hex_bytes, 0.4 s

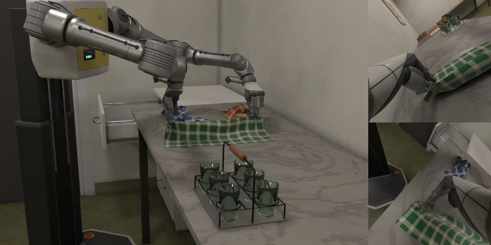R -57 435 1609, 8 95 -31, -26 32 91, 0, tips 17 41 135, 21 54 135, 9 55 135, -11 47 60. L 300 432 1710, 6 97 -23, -27 24 93, 0, tips 17 -42 134, 24 -54 135, 7 -48 134, -11 -46 60. Base. Camera 1319, 0 26 96, 100 0 0

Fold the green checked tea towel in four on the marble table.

7FF97C8CB8A27FD800FFF8008008008008008008008008008008008007F896D8EA8747EE806FFF800800800800800800800800800800800800800800800
